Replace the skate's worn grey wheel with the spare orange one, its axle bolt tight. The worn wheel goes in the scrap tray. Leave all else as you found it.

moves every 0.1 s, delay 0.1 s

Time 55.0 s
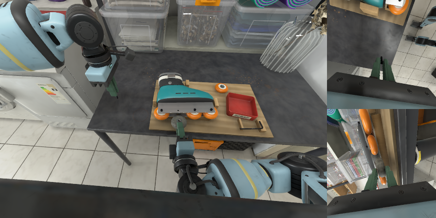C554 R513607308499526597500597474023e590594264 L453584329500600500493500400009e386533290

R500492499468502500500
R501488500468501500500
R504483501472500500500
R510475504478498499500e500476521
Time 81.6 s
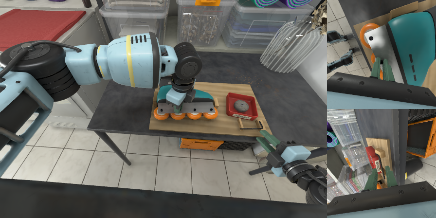C554 R590609301494538592503593463023e642544211 L511601323500600500555500583009e437540304

L500501500500557499500e499499500
L500501500500557499500
L500501500501557499500
L500501500501557500500e500499500
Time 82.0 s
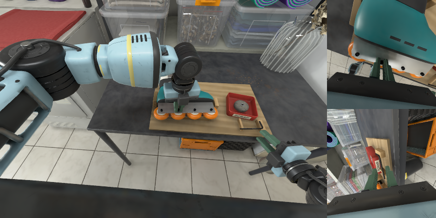C554 R590609301494537593503593463023e642544211 L511602323500600500600500502009e437540304

L500501500500557500500
L500501500500557500500
L500501500500556499500e499500500
L500501500500540499500
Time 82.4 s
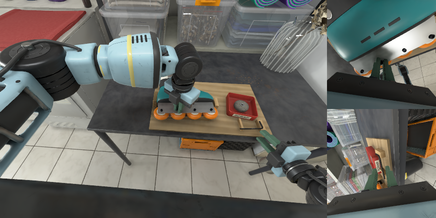C554 R590609301494538593503593463023e642544211 L511602323500600500574500433009e437541304

L500501500500517500500
L500500500500504500500
hold
L500500500500500500510
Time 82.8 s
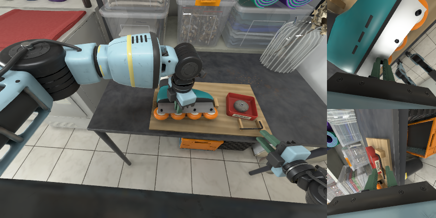C554 R590609301494538593503593463023e642544211 L511602323500600500536500407009e437540304

hold
L500501500500499500500
L500500500500482500500
L500500500500460500500
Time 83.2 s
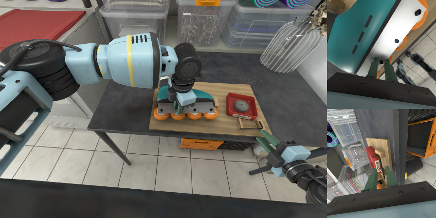C554 R590609301494538593503593463023e642544211 L511602323500600500536500407019e437540304

L500500500500447500500e499499500
L500500500500443500500
L500500500499443501500e501499500
L500500500499443500500
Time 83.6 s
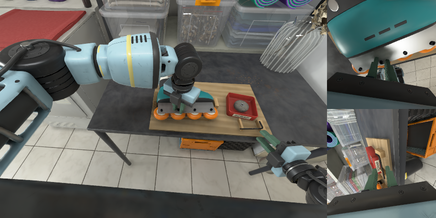C554 R590609301494538592503593463023e642544211 L511602323500600500588500452019e437540304

L500500500500443500500
L500500500500443501500e501498500
L500500500500442501500
L500500500500443500500
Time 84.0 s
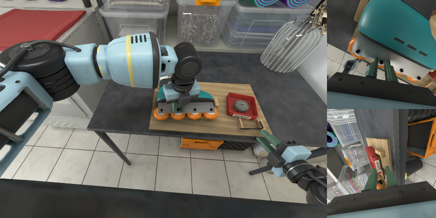C554 R590609301494538592503593463023e642544210 L511601323500600500594500535019e437540304

L500500500500443500500e500499500
L500500500500443500500
L500500500500442500500
L500500500499443500500e500500500
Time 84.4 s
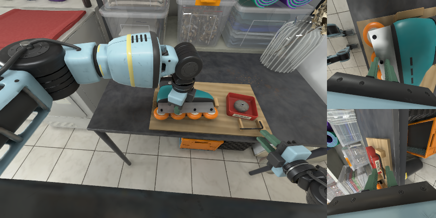C554 R590609301494537593503593463023e642544211 L511601323500600500544500590019e437540304

L500500500499443500500
L500500500500443501500
L500500500500442501500e501499500
L500500500500443500500
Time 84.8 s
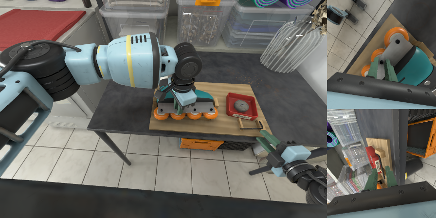C554 R590609301494538593503593463023e642544211 L511601323500600500452500588019e437541304

L500500500500443500500e500499500
L500500500499443500500
L500500500500443500500
L500501500500443500500e499499500
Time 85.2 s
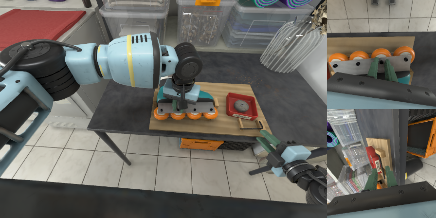C554 R590609301494537593503593463023e642544211 L511601323500600500402500521019e437541304

L500500500500443500500
L500500500499442500500
L500500500499443500500e500500500
L500500500500443501500
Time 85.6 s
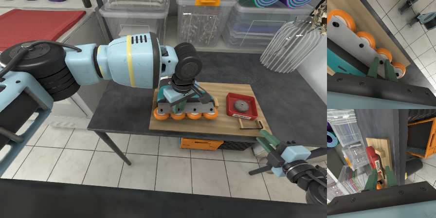C554 R590609301494538593503593463023e642544211 L511602323500600500420500440019e437541304

L500500500500443501500
L500500500500453500500e499500500
L500500500500476500500
L500500500500493500481
